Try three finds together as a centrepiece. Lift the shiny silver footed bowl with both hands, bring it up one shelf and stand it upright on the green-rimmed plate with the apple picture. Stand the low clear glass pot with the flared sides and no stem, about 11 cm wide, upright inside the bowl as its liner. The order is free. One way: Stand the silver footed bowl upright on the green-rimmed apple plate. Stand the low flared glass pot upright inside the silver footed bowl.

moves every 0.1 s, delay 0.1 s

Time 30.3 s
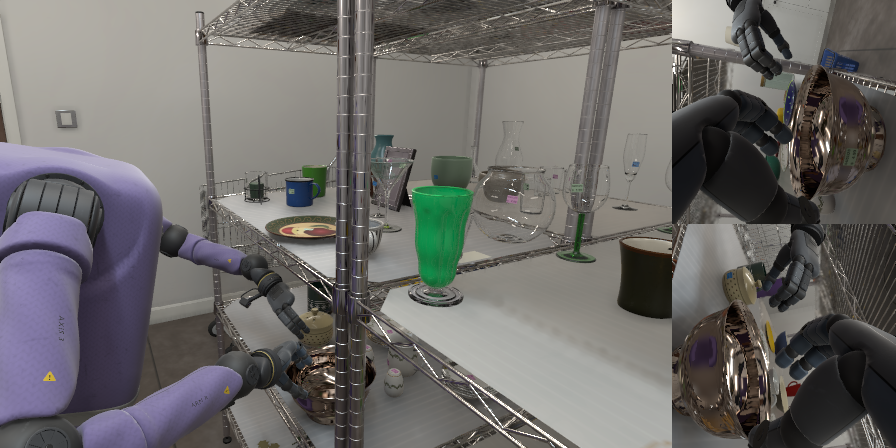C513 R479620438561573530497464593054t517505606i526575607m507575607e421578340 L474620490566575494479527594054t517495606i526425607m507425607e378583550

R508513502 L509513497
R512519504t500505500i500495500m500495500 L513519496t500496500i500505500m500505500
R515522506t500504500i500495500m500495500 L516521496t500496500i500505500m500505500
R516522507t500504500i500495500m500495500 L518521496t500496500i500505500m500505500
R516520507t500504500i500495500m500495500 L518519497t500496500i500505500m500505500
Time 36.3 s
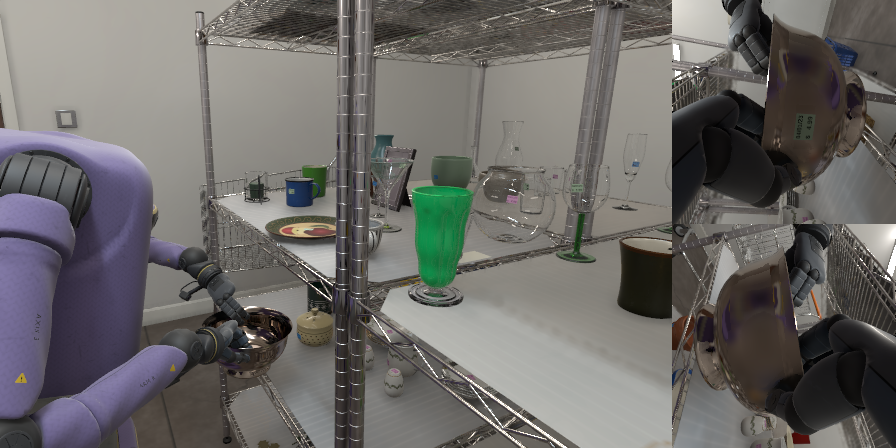C513 R447616454556573539483464592000t517532605i526546606m507546606e405580346 L437616497566575503466527590000t517466605i526452607m507452607e340582557

Re497486505 L499499500e500481495
Re497486505 Le501480495
Re497486506 Le502479495
R500499500t505527486m500488493e498485506 Le503478495
Re499484506 Le504478495
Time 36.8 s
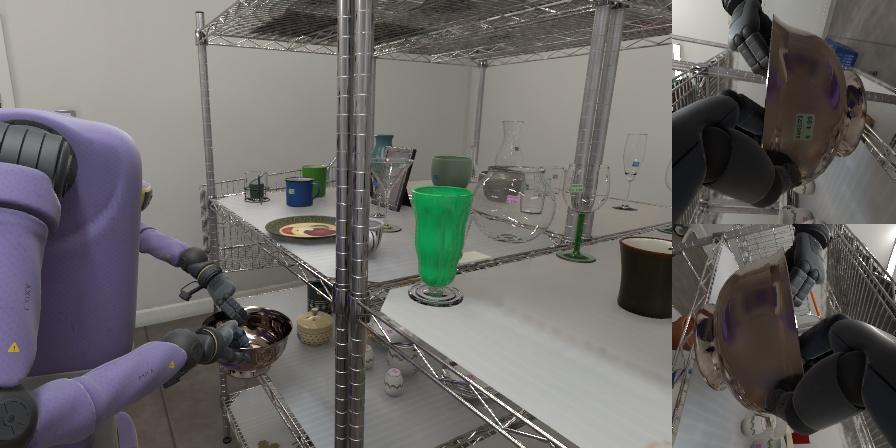C513 R447617454556573539483464592000t517532605i526546606m507546606e404572349 L437616497566575503466526590000t517466605i526452607m507452607e341570554

Re498485506 L499499500e505478495
R499498499e498485506 Lt504474486i500522486m500511495e507478496
Re498485507 Le508477496
Re499485507 L499498500e509476495
Re499484508 Le511475495
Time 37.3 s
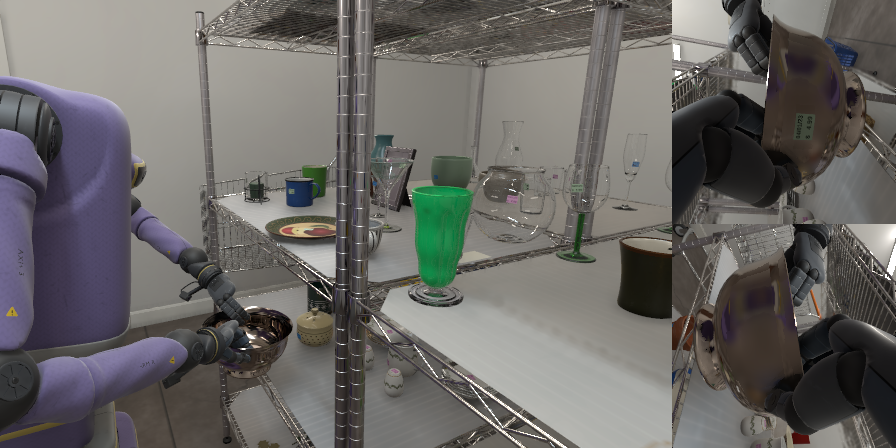C513 R447617454556573539483464592000t517532605i526546606m507546606e404563352 L437617497566575503466527590000t517466605i526452607m507452607e345558552

Re499484509 Le513474495
Re499484509 Le514474494
R500498499e500484509 Le514475492
Re500484510 Le515476491
Re500485510 Le514477489
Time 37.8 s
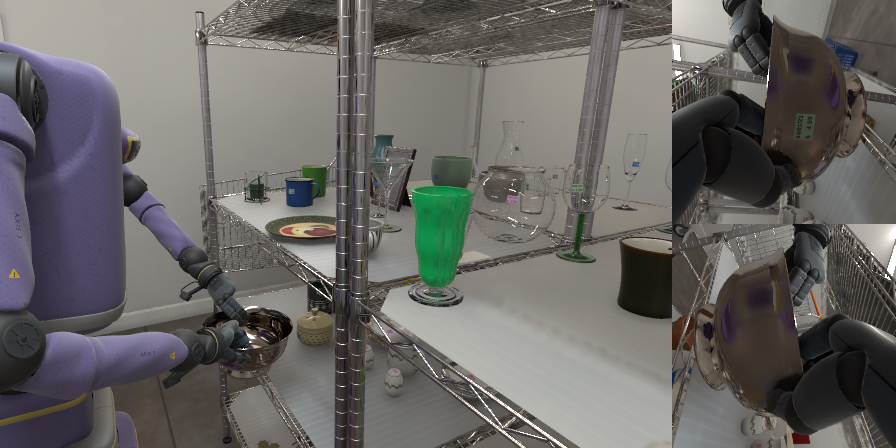C513 R447617454556573539483464592000t517532605i526546606m507546606e405554357 L437616497566575503466527590000t517466605i526453607m507452607e353543549

R499498500e500485511 Le513479487
Re500484511 Le512480485
Re500484512 L499498500e511482483
Re500485512 Le509484482
R499497499e500488510 Le507488484
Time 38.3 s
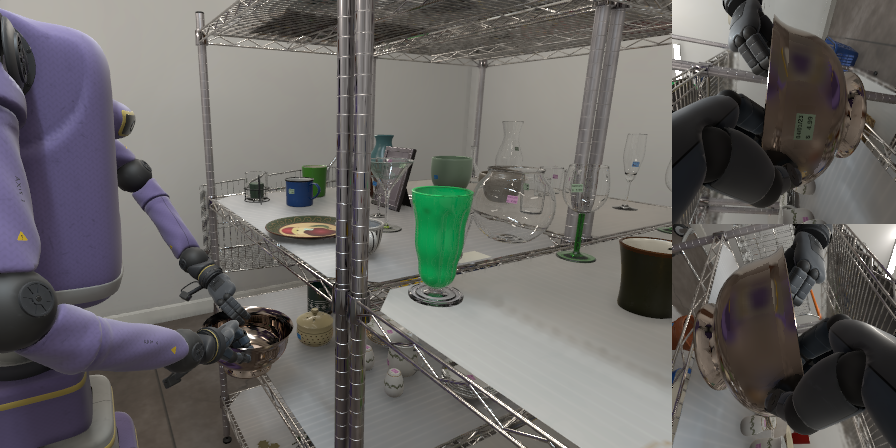C513 R447617454555573539483464592000t517532605i526546606m507546606e405545363 L437616497566575503466527590000t516466605i526453607m507452607e359533541

Re500490509 Le505491486
Re500492508 Le503493488
Re500493507 Le502494490
Li500522485m500510495e502496491
L499497501
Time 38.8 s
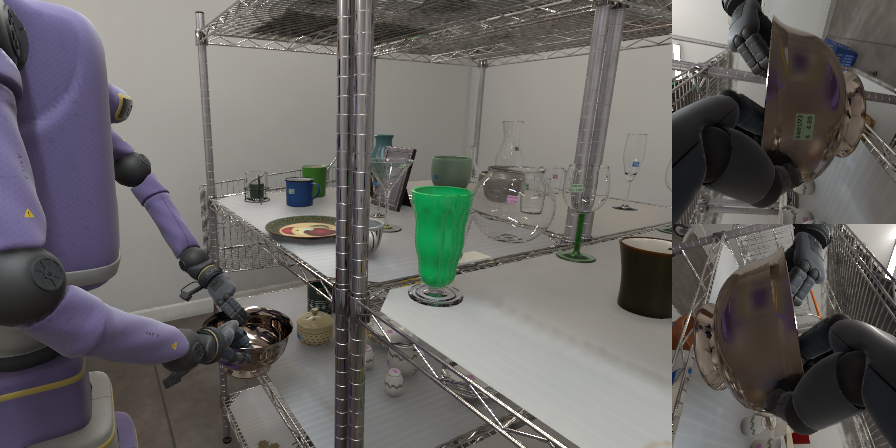C513 R447617453555573539482464592000t517532605i526546606m507546606e406541366 L437616497566575503466527590000t517466605i526453607m507452607e361529534

R499497500e499498503 Le500497496
hold
hold
hold
hold
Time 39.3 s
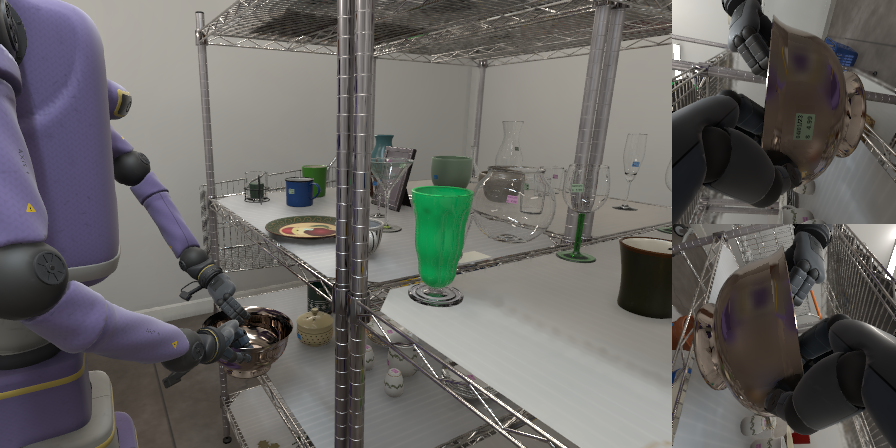C513 R447616454555573539482464592000t517532605i526546606m507546606e406540367 L437616497566575503466526590000t517466605i526453606m507453606e361529533

R494492496 L493492496500498500500
R487485491 L486486492
R481476486 L480477487
R478470483 L477471483499499500500
R481468482 L480468483
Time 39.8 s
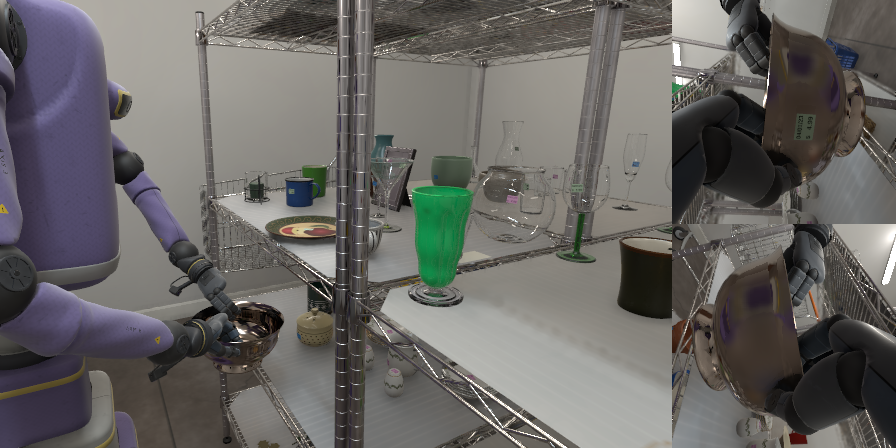C513 R440608448555574539483464592000t517532605i526546606m507546606e399538356 L430608492566575504465526590000t517466605i526453606m507453606e349530542

R486469484501500500500 L485468484
R490469485 L489468485
R492465484 L491464484
R493461483 L494459484
R496457483501500499500 L498456484
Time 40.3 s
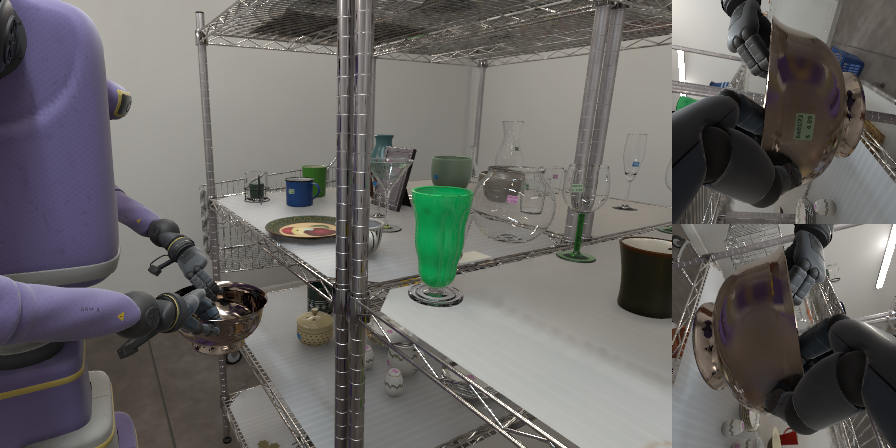C513 R435590440555574539482464592000t517532605i526546606m507546606e393529341 L424590483565576503465526590000t517466605i526453606m507453606e327540534

R500454484 L501454485i500523484
R505452485 L505453487e497507483
R508452487 L508453488500499499500e506504487
R511453489 L512452490
R513453492 L515452493
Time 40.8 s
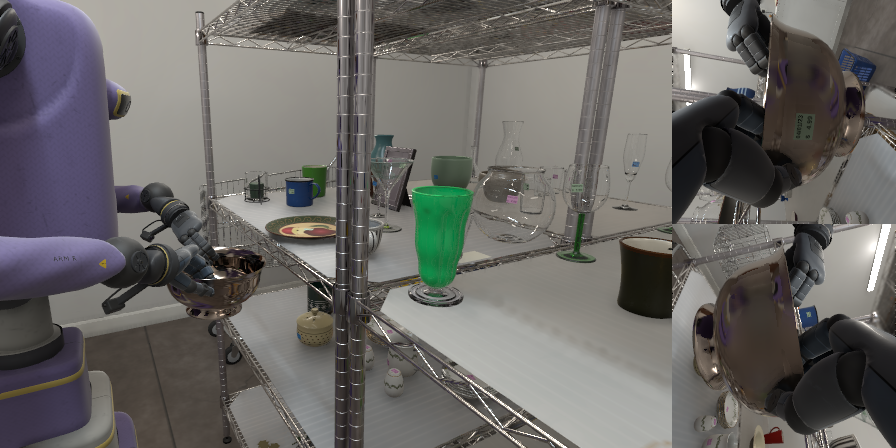C513 R439566432555573540482464592000t517532605i526546606m507546606e396516329 L428566475566575504465526590000t517466605i526453606m507453606e326544525

R516454495t505527487m500487493 L518454496499500499500e526498496
R519455498501502500500 L520455499e533494504
R522457503 L523456503e537490508
R524459507 L526458507499500500500e538486509
R526461512501502500500 L528461512499501500500e539480516
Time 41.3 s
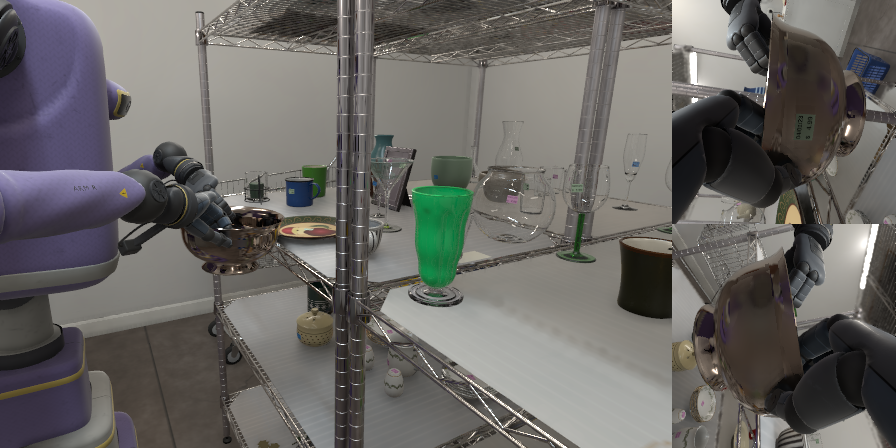C513 R450544432556573539483464592000t517532605i526546606m507546606e408505326 L440544476566575503465526590000t516466605i526453606m507453606e344540527

R527465517 L529465517e539473527
R528470523501502500500e528511521 L530470523500501499500e534471528
R528474527e526520529 L530474528e527474521
R526480532501502500500 L529480533499501499500
R525485535 L527486537m500509496
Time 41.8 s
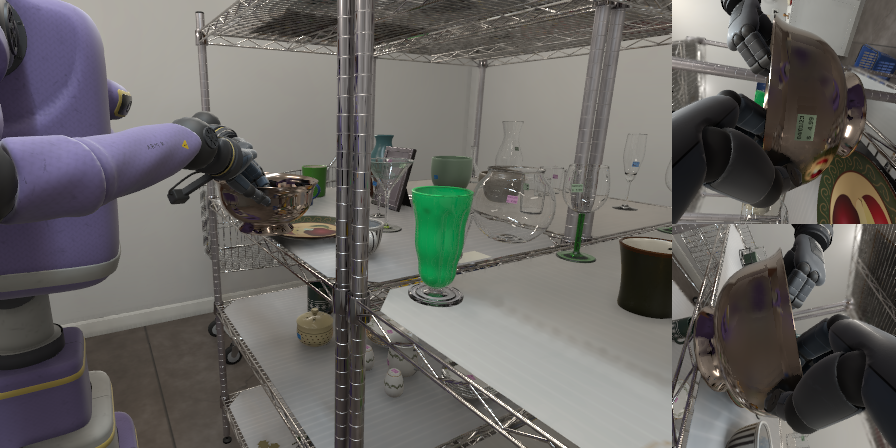C513 R466530445556574538485464592000t517532605i526545606m507546606e423510338 L457530489566575502468526591000t516466605i526453606m507453606e360526539

R524491539501502500500 L526492540
R522495540501503499500 L524496542500500500500
R519499541 L521499542500501499500
R517502539501502500500 L518502540
R513502531 L513503532
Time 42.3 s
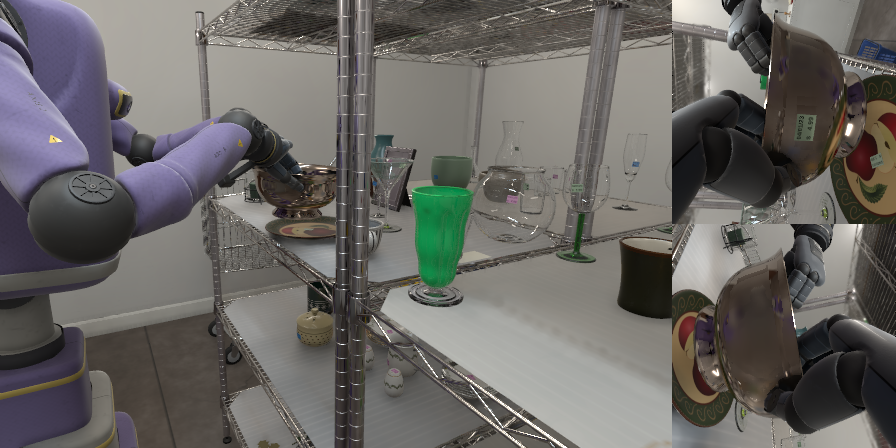C513 R478529467557574537487464592000t517532605i526545606m507546606e433521362 L470529510566575500470526592000t516466605i526453606m507453606e366517544

R508501521 L508502522499500500500
R504500511501502499500 L504499511
L500499504
L498498500500498499500
hold
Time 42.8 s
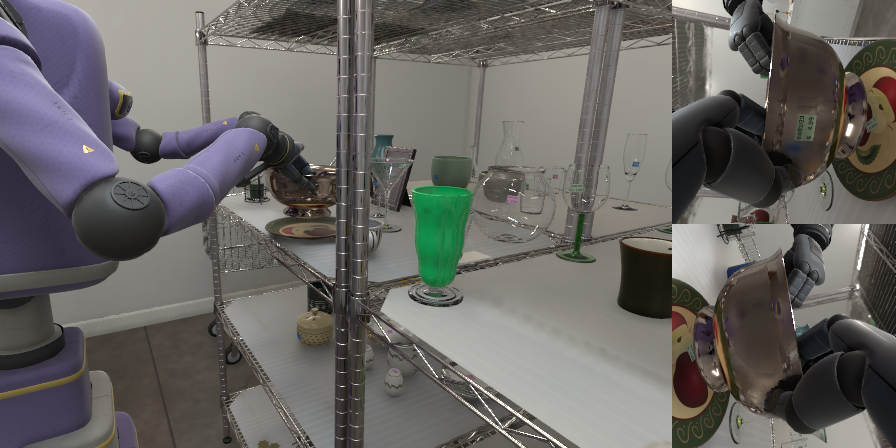C513 R481530473558573536488464593000t517532605i526545606m507546606e435523369 L473530517566575500471527592000t516466605i526453606m507453606e368515544

hold
Li500520487
hold
R499501499 L499501500
R499508498 L499508500
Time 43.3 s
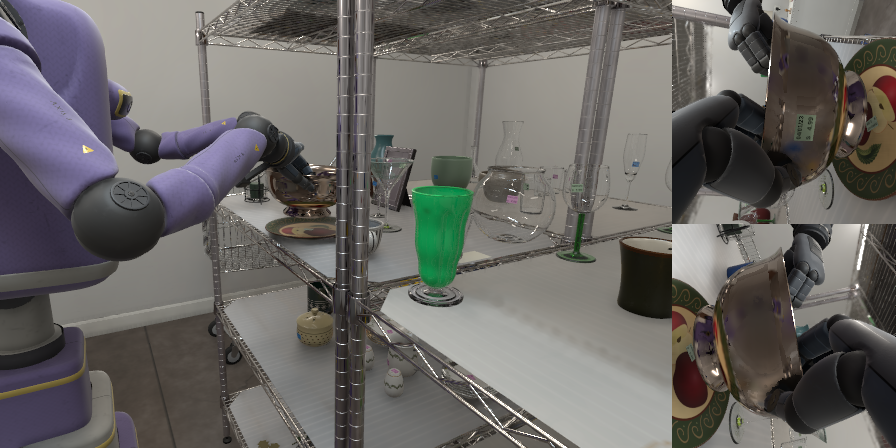C513 R481531473558573536488464592000t517532605i526546606m507546606e435523369 L473531517566575500470527592000t516466605i526453606m507453606e368515544

R499514498 L499514499
R500516499 L499516500
R500514499 L499514500
R499510499 L498511500
R498506499 L498507500
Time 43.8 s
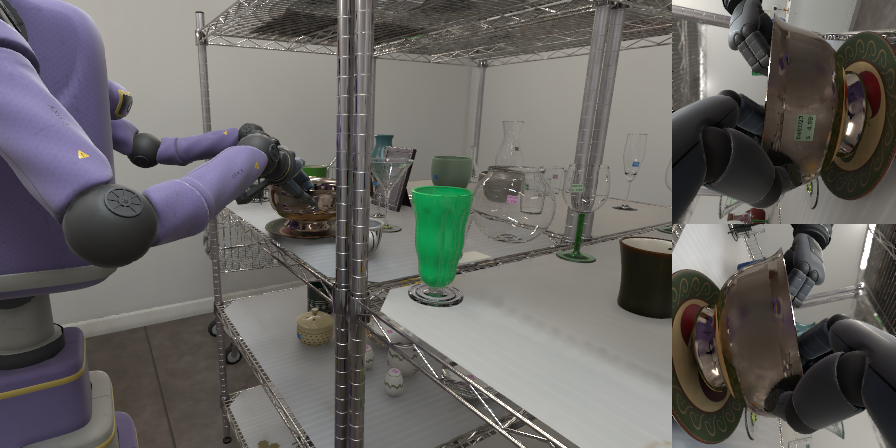C513 R481539472558573536488464592000t517532605i526546606m507546606e432525368 L473539516566575500470527592000t516466605i526453606m507453606e367518542

R498504499 L498505501
R499503500 L499502501
L499500501
R499500499
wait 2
Rt503517493i500488493m500492495 L499500500500500501500t503483493i500513494m500506498
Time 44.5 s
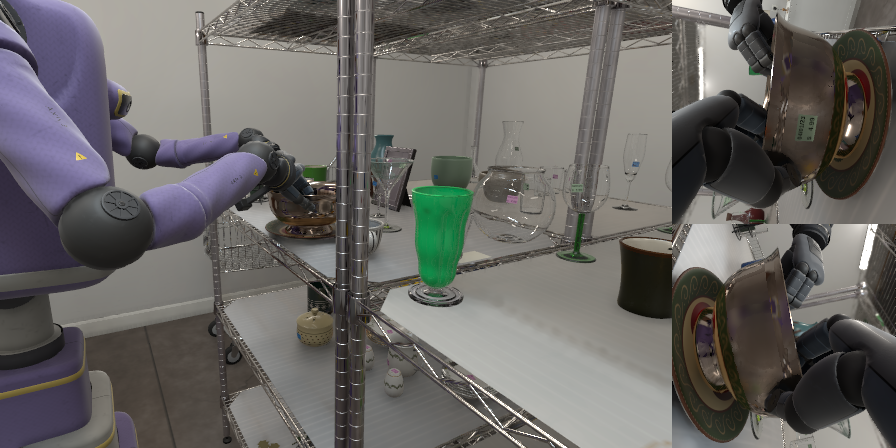C513 R481541472558573536488464592000t517532605i526546606m507546606e432525368 L473541516567574500470527592000t516466605i526453606m507453606e367519541

Rt501503499i500498499m500499499 Lt500497499i500502499m500501500
Rt500498500i500502500m500502500 L498499500t500502500i500498500m500498500
R499498500500500500500t500496500i500503500m500503500 Lt500504500i500496500m500496500
Rt500492500i500508500m500508500 L499498500t500508500i500493499m500493499
R498496499t500480500i500519500m500522499 L498496500t501520500i500482499m500481499
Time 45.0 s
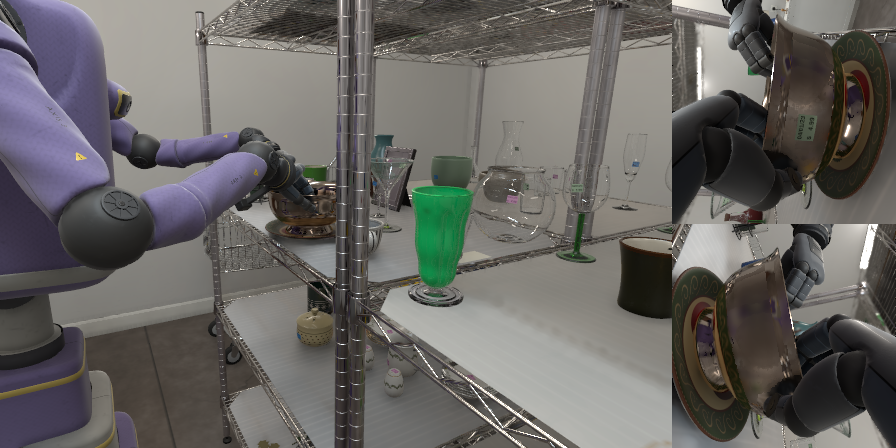C513 R481541472558573536488464593007t517528605i526551606m507551606e432525368 L473541517566575500470526592007t516470605i526447607m507447607e367518542

R493491497t500477500i500523500m500526499 L492491500t501524501i500477500m500478500
R487485494t500483500i500518500m500519500 L484486500500500499500m500483500
R481478492m500509500 L478479501m500491500
R479472490500501500500 L475475501500500499500
R487467491502506502500 L476477500
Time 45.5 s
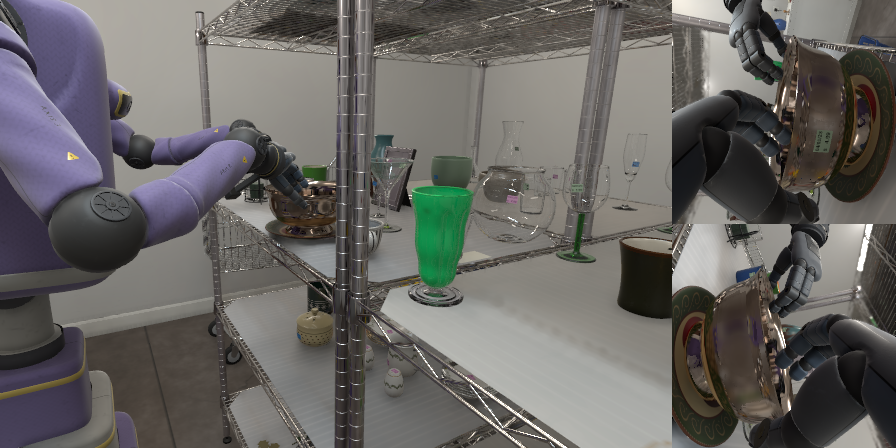C513 R474532469558573536489464592053t517506605i526575607m507575607e431525364 L465533517567574500470527592053t517494606i526425607m507425607e361519547

R501466493505511503500e496507510 L479482498
R518476495507514504500 L482486498
R532490496507516504500 L483488497
R541500495507518504500 L483488495
R544505494506518504500 L483488495
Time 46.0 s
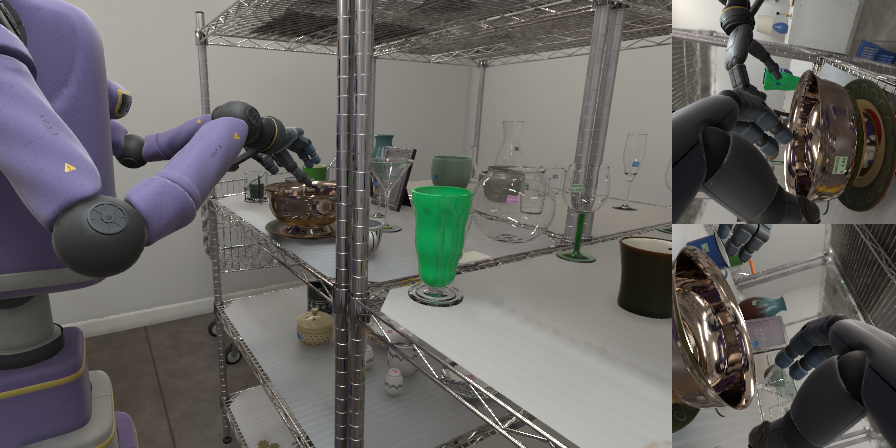C513 R486523466561574528516454587054t517505605i526575607m507575607e429529371 L456525516567574500470527592054t517495606i526425607m507425607e354519552

R545507492506518504500 L482488495
R546506491506518504500 L482488495
R545505490505518504500 L481488494
R544504489505518504500 L481488494
R541501487505518505500 L481488494
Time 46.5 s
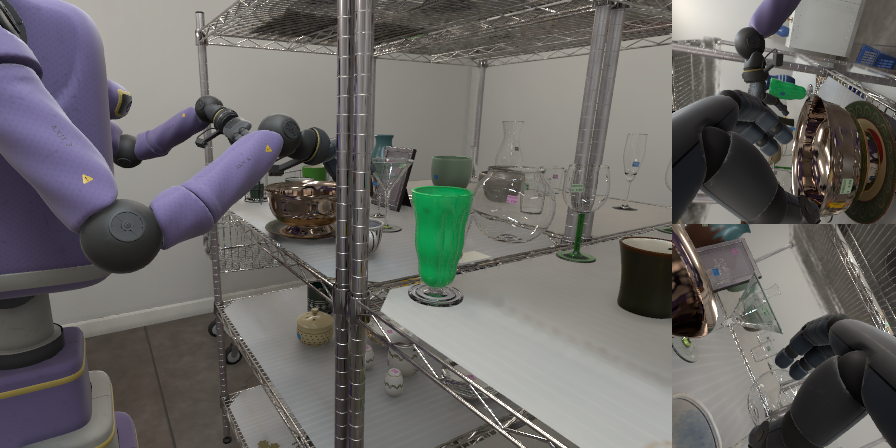C513 R511527461562577515547448572054t517505605i526575607m507575607e429532384 L446519513567574500470527592054t517495606i526425607m507425607e348519555

R538498485505518505500 L481488494
R533495485504517505500 L481488494
R528493485503516505500 L482489494
R520492488503512504500 L486491495
R513494492502508502500 L491494497
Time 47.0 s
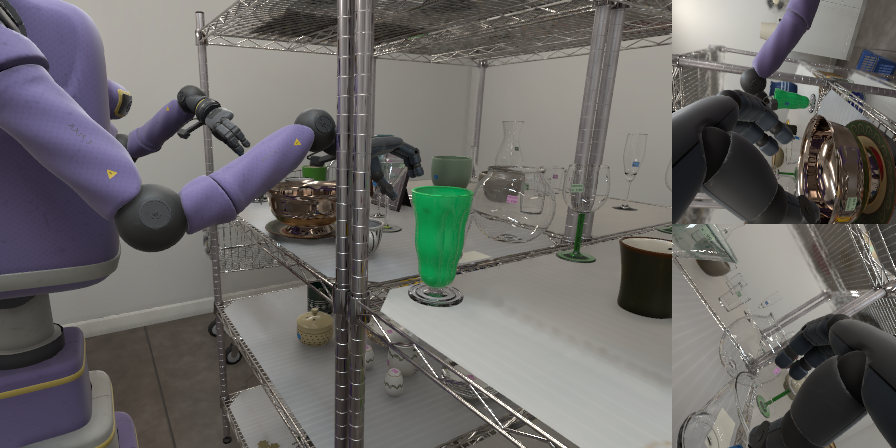C513 R528525453557582503570449550054t517505605i526575607m507575607e433528396 L437514510567574500470527592054t517495606i526425607m507425607e344519558

R506496496501504501500 L495496498
L498498499
hold
hold
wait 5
R501505496t500506500i500495500m500495500
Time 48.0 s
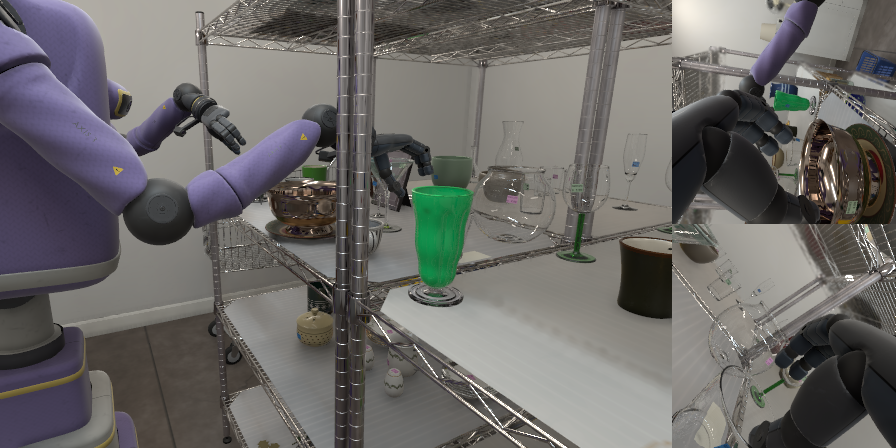C513 R530525452557582501572450548054t517505605i526575607m507575607e434527397 L437513510567574500470527592054t517495606i526425607m507425607e343519558

R503513494 L499499499
R504520493t500506500i500495500m500495500
R505523493t500505500i500495500m500495500
R506523493t500504500i500495500m500495500
R505522495t500504500i500495500m500495500
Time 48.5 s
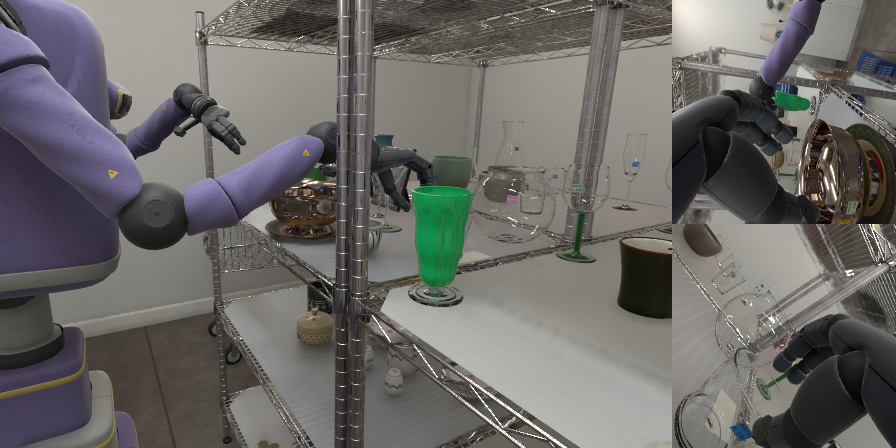C513 R533534449557582501572450548040t517512605i526568607m507568607e433529395 L437513510567574500470527592054t517495606i526425607m507425607e343519558

R504519496t500504500i500495500m500495500
R503514497i500495500m500495500
R501507498t500504500i500495500m500495500 L499498499
Rt500504500i500495500m500495500
Rt500504500i500495500m500495500
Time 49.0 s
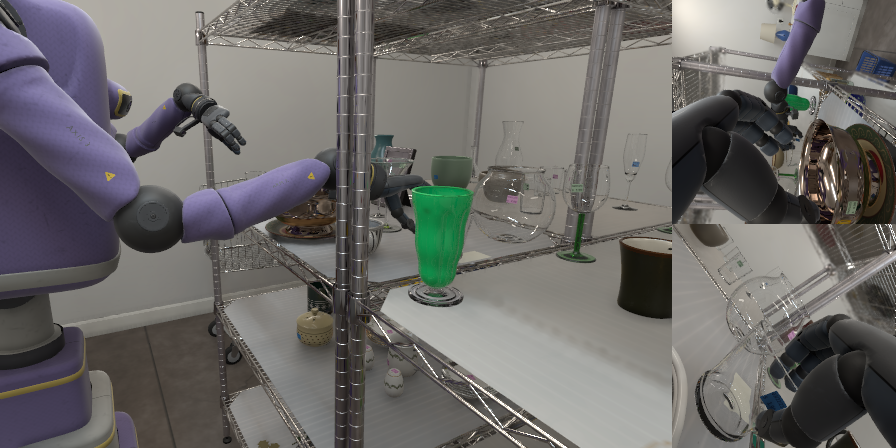C513 R535543448557582501572450548027t517517605i526560607m507560607e432529395 L437513510567574500470527592054t517495606i526425607m507425607e344519558

Rt500504500i500495500m500495500
Rt500504500i500495500m500495500
Rt500504500i500495500m500495500
Rt500504500i500495500m500495500
Rt500504500i500495500m500495500
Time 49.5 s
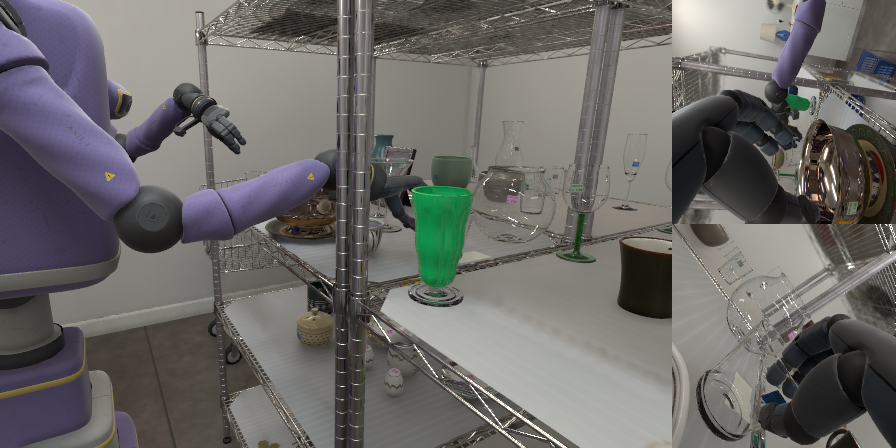C513 R535543448557582501572450548014t517523606i526552607m507552607e432529395 L437513510567574500470527592054t517495606i526425607m507425607e344519558

Rt500505500i500495500m500495500
Rt500505500i500495500m500495500
Rt500505500i500495500m500495500
Rt500505500i500499500
Rt500506498i500496498m500498499
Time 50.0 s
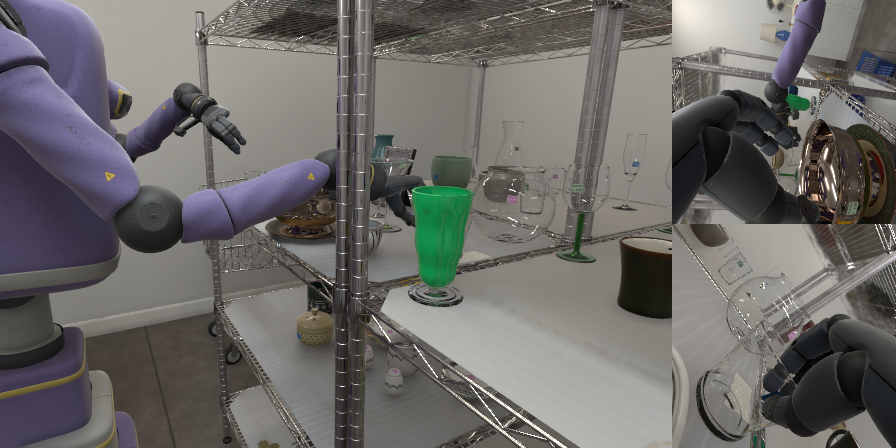C513 R535542448557582501572450548002t517529606i526546607m507546607e432529395 L437513510567574500470527592054t517495606i526425607m507425607e344519558

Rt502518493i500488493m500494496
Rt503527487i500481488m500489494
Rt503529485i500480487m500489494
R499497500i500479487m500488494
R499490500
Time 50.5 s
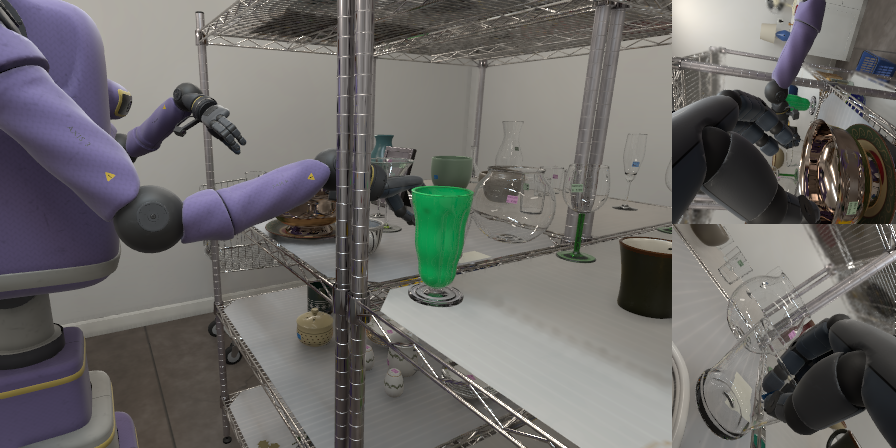C513 R535543448557582501572450548000t517532605i526545606m507545606e432529395 L437513510567574500470527592054t517495606i526425607m507425607e344519558

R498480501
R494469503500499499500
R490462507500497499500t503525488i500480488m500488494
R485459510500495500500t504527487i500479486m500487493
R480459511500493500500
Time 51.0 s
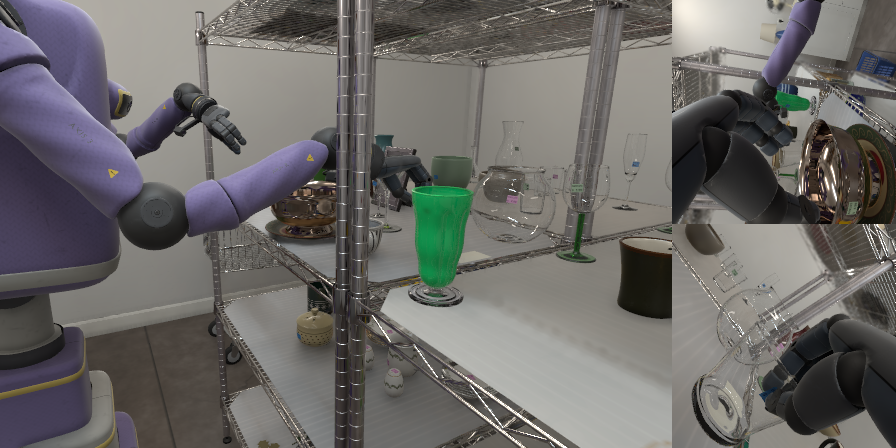C513 R532530450557582503571450550000t517533605i526545607m507545607e435527395 L437513510567574500470527592054t517495606i526425607m507425607e344519558

R475463511500491499500i500478485
R472467513500489499500
R469471514501487500500
R468474515501486500500
R466479516500486499500
